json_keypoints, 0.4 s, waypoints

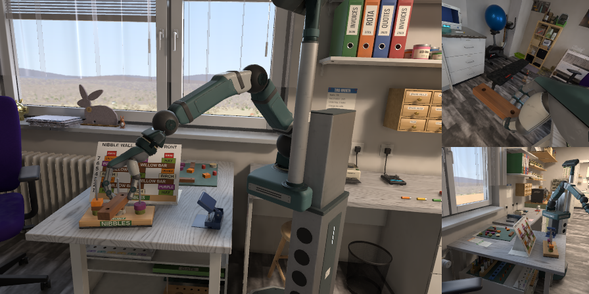R 185 692 1030, -31 26 -92, 66 75 0, 26, tips 15 24 124, 24 66 125, 7 63 126. Base. Camera -477 1043 1341, 64 -73 -23, -74 -67 4
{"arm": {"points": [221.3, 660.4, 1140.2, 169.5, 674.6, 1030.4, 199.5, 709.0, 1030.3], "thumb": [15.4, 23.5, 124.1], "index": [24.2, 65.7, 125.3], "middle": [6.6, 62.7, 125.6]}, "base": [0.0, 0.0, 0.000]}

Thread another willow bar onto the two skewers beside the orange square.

{"arm": {"points": [190.5, 704.7, 1112.7, 142.4, 722.9, 1003.1, 161.6, 747.3, 1003.2], "thumb": [17.7, 41.2, 119.4], "index": [22.8, 56.4, 122.7], "middle": [6.1, 55.3, 123.0]}}
